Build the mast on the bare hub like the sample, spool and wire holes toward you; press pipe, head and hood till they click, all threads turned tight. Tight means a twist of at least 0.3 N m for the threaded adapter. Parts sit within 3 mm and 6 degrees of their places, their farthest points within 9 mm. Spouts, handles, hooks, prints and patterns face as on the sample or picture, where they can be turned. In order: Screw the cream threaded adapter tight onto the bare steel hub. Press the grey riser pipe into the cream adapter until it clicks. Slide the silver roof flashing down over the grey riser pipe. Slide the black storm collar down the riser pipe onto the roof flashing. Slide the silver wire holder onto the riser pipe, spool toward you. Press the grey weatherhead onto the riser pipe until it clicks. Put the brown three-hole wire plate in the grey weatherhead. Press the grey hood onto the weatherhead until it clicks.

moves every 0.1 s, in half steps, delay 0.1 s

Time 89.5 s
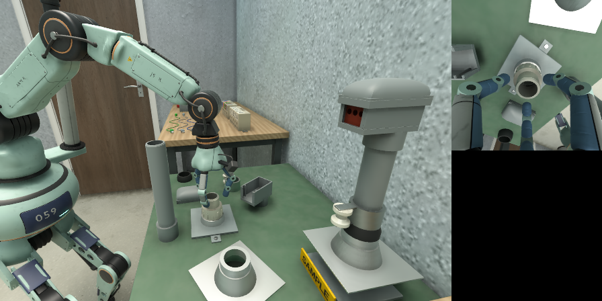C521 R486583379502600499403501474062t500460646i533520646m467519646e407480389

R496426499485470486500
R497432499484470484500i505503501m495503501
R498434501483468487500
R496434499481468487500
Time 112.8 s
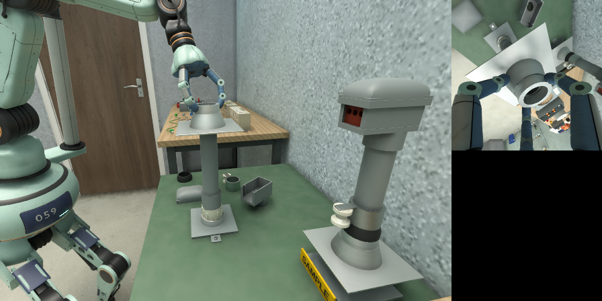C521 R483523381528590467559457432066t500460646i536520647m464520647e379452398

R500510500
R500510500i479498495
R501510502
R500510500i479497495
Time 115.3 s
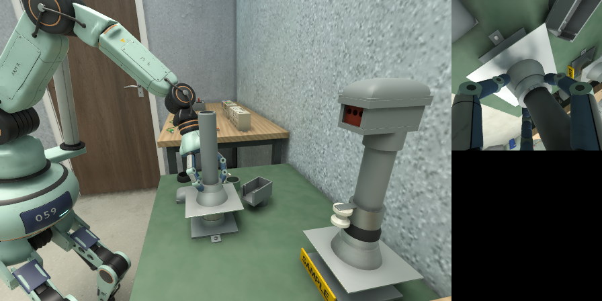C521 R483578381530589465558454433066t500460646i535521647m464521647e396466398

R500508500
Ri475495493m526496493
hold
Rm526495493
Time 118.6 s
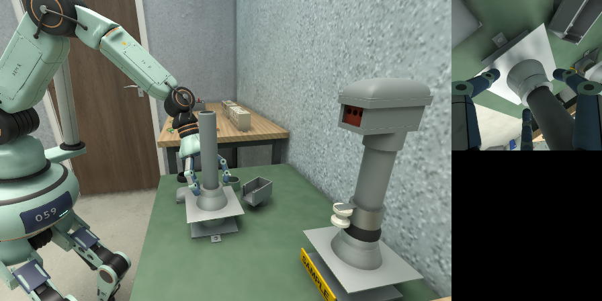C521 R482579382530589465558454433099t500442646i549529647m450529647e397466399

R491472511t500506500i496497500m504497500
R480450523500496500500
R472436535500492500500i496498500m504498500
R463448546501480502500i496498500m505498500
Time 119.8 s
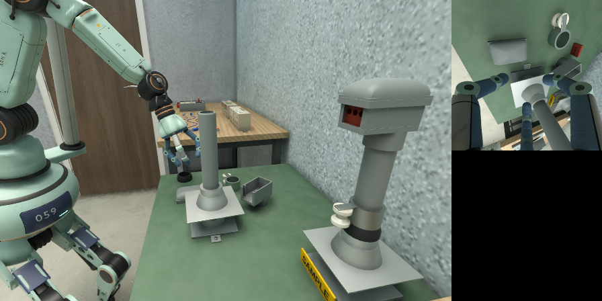C521 R464570409539591483586458473069t500456646i536521646m464521646e379452402

R479534545497464511500
R479534543496464512500
R479534543496466512500
R479534543496466514500
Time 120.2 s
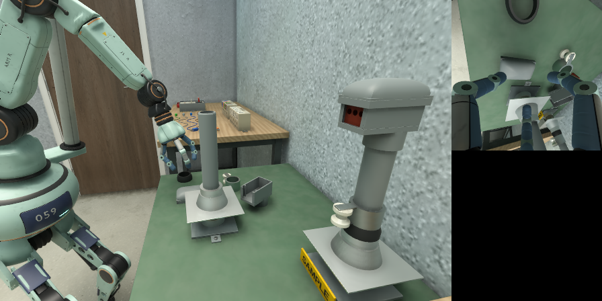C521 R459577419535593490594465499078t500453646i541523646m460524647e381454405

R480532542497466516500
R480532541498466518500
R482532540498468518500
R484530539498468518500
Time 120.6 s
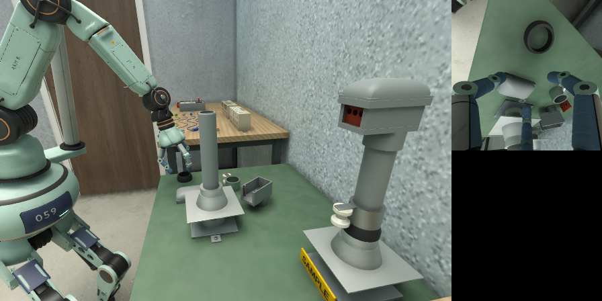C521 R454585428525597495594476524078t500453646i541523646m460524647e385457408

R484528539498466518500
R484526535498468518500
R486524532500468519500
R487522530502468518500
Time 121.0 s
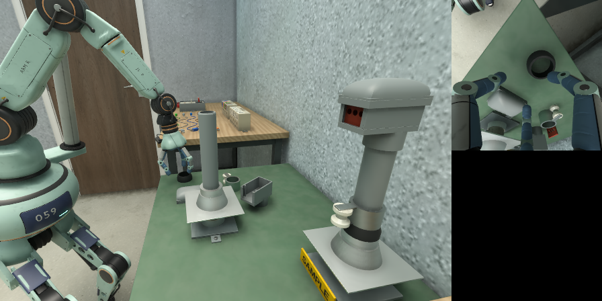C521 R450592438511599498587491549078t500453646i541523646m460524647e392463413

R487520525502470518500
R491514518501476515500
R496508512501484510500
R499504504501492504500
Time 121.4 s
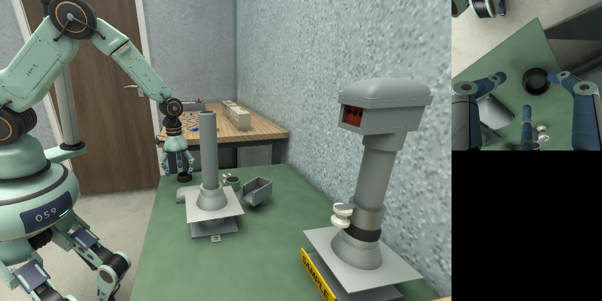C521 R448595442500600500577500564078t500453646i541523646m460524647e395466415

R500502500
hold
R500500500500500500500
hold
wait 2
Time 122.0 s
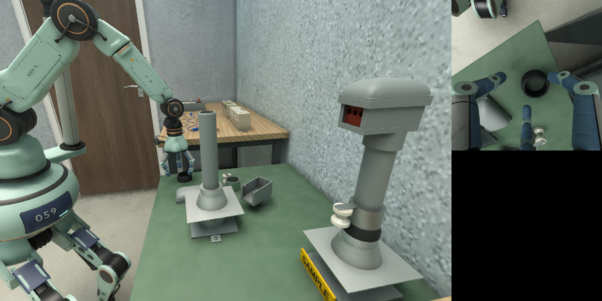C521 R448595442500600501576500565078t500453646i541523646m460524647e396467415

hold
R500508500
R500518500
R502528499
R502534499t500501501i499500501m501499500
R500530500t500507500i492495500m508495499
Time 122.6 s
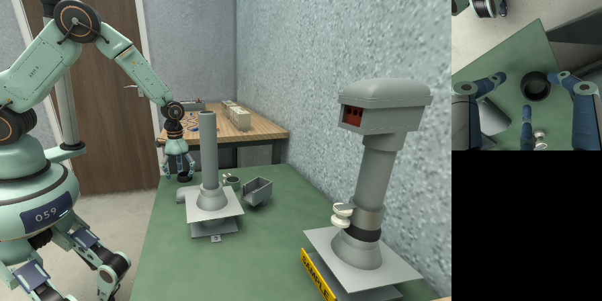C521 R448600442500600500576500565078t500453646i541523646m460524647e399470416

R500516500t500501500i499500500m501499500
R500508500t500510499i488493498m512493498
Rt500498500i501501500m499501500
Rm498502500
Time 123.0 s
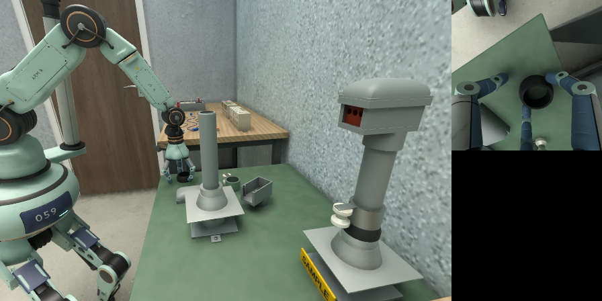C521 R448603442500600501576499565070t500457646i538521646m462521646e400471417

Rt500499500i499502500m501502500
Rt500511499i487494498m513494498
Rt500525494i471484491m529484491
Rt500534487i459477479m541477479
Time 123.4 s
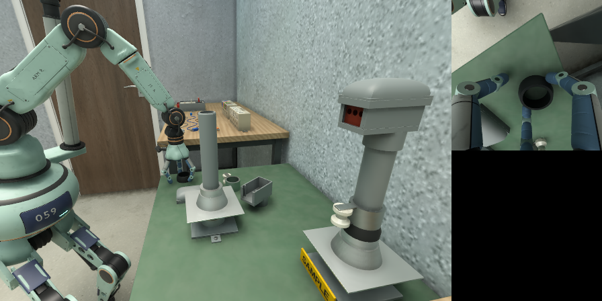C521 R448603442500600501576499565068t500460646i538521646m463521646e400471417

Ri459480479m541480479
Rt500486504i497503501m502503501
Rt500483505m502504501
Rt500482505i496504501
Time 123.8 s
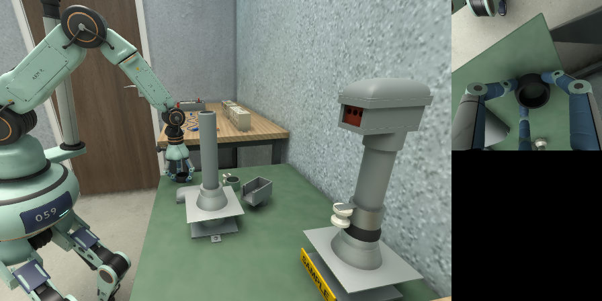C521 R448603442500600500576500565056t500471644i537515646m464514646e400471417

Rt500493501i494503500m505504500
Rt500502499i493503499m507504500
Ri492503499m508503500
Ri491503499m509502499
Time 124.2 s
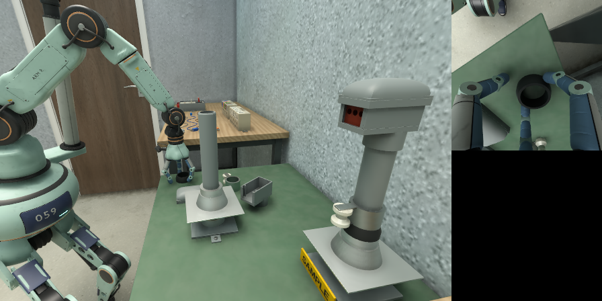C521 R448603442500600501576499565066t500460647i537519647m463520647e400471417

Ri490501499m509501499
Rt500501500i490500499m510500499
Ri489499499m511499499
R500498500i488498498m512498498
R500488500m513497498
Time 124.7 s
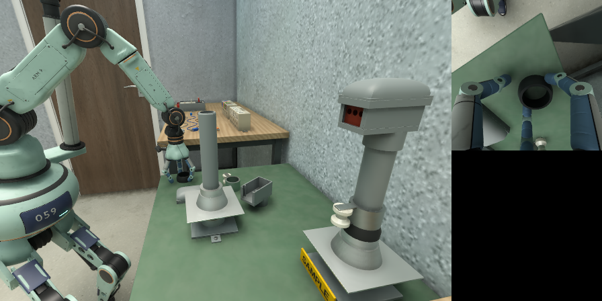C521 R448603442500600501576499565066t500462646i536522647m463522647e400471417

R501472497i487497498m513496498
R506450485498502501500i486497497m514496497
R513430468498504501500i486496497m515496497
R521418455500508500500i485496497m515496497
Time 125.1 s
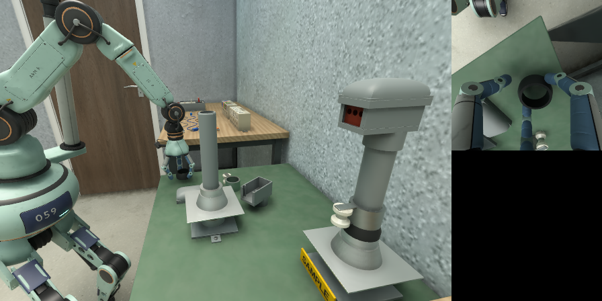C521 R449597441500600500576500565065t500463646i536521647m464521647e397468415

R523414450500510500500i484496496m516496496
R525414449500512500500i483496496m517495496
R525416449500512500500
R525416449500512500500i482496496m518496496
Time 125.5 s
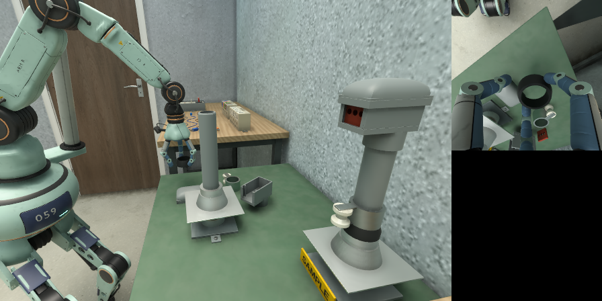C521 R453578430500600500581500559064t500463646i536520647m464520647e389460408

R525414449500514500500
R525416449499514498500i481496496m519496496
R526414451499512498500m520496495
R525412454500512500500i480495495
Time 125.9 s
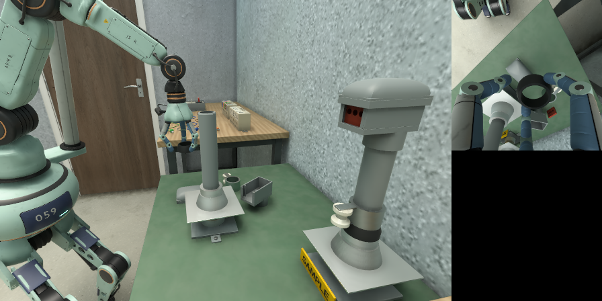C521 R459560419501600501586499551064t500463646i536520647m464519647e383455403

R523412456500512500500i479495495m521496495
R523410456500514500500m522496495
R523412456500514500500i478496494
R525416456500512500500i477496494m523496494
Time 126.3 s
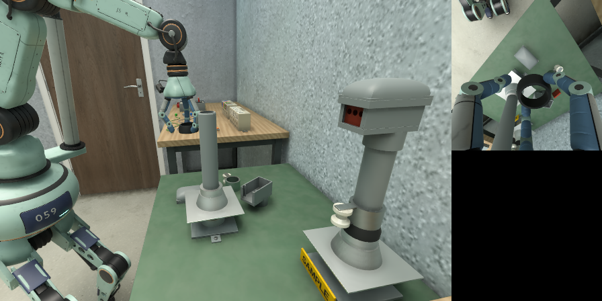C521 R464540409502600501591498542063t500463646i536519647m464519647e379453400

R530418450501512502500
R535430440501514502500i476496494m524496494
R539438428498514501500
R542456423498514501500i475496493m525496493
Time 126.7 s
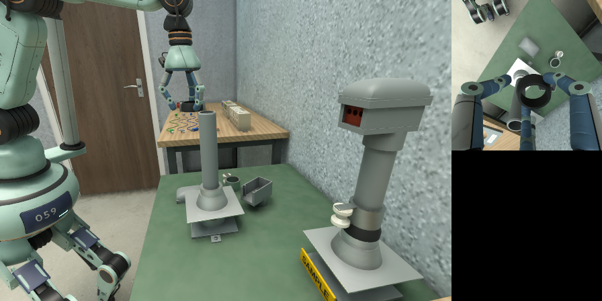C521 R471522398501600502594499533063t500463646i536519647m464519647e383455397

R543470420498514501500
R537494433498512501500i474496493m526496493
R528514446498512501500i473496493
R515522470497508499500m527495492
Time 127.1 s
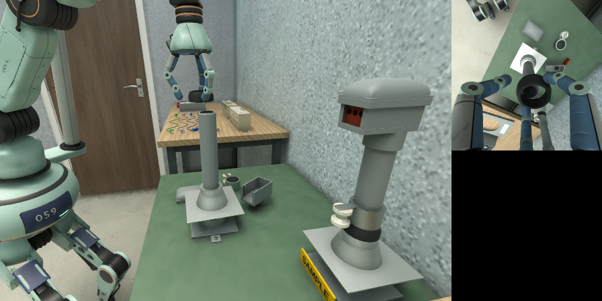C521 R479515381500600501597500524063t500463646i536519647m464519647e393464392

R506520487499506498500i472496492
R501510497m528495492
Ri471497492
Rm529495491
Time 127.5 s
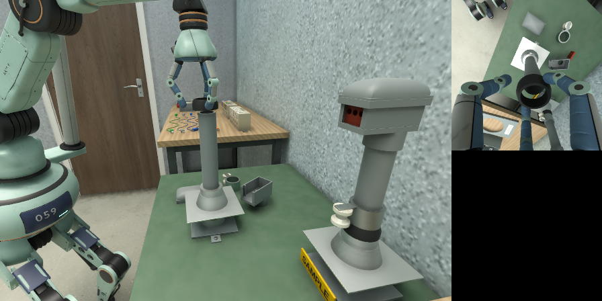C521 R482519377501600501598499519063t500463646i536519647m464519647e395466390

hold
Ri470496491m530495491
hold
Ri469496491m531495490
Rm532495490
Ri468496490
hold
Ri467496490m533495489
hold
R501504502i466496489m534495488
R503508501498500501500
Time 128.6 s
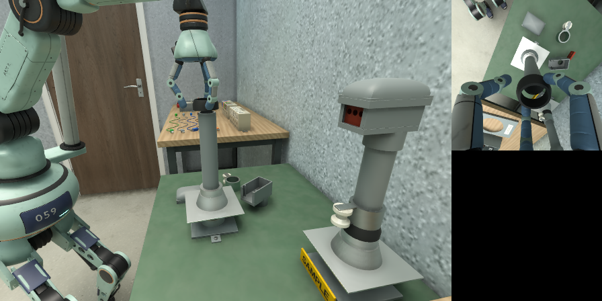C521 R482519377501600501598499519063t500463646i535519647m464519647e395466390

R503510501m535495488
R503510501i465495488
R503508501m536495487
R500510500i464495488
